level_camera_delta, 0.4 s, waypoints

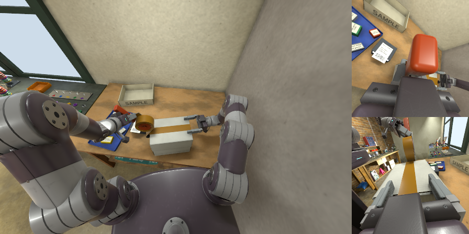R 74 655 427, -99 4 -16, -16 0 99, 94. L -246 531 398, 24 60 77, 88 -47 9, 26. Base. Camera 863, 0 80 60, 100 0 0

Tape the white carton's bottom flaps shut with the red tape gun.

R500503500500500499500 L504499501501500498474 B500500500
